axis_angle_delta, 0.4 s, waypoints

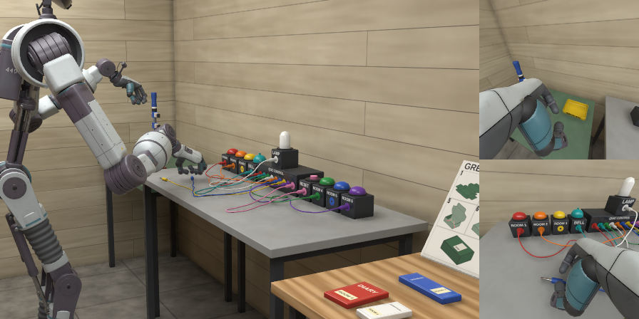R 653 70 25, 17 44 -88, 90 -43 -4, 10, tips 25 36 133, 26 80 135, 9 54 93. L 595 555 301, 30 -36 -88, -76 -64 0, 10, tips 24 -37 133, 26 -80 135, 9 -54 93. Base. Camera -360 -2345 553, 45 87 -17, 89 -46 -1

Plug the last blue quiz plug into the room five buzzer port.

right position: 0.0 0.0 -3.0; rotation: 0.34 -0.94 -0.07 0.3; gripper: 1.0; thumb: 0.0 0.0 0.0; index: 0.0 0.0 0.0; middle: -0.1 0.0 0.0
left position: 0.0 -0.1 0.1; gripper: 1.0; thumb: 0.0 0.1 0.0; index: 0.0 -0.1 0.0; middle: -0.1 -0.1 0.0
base: 0.0 0.0 0.0
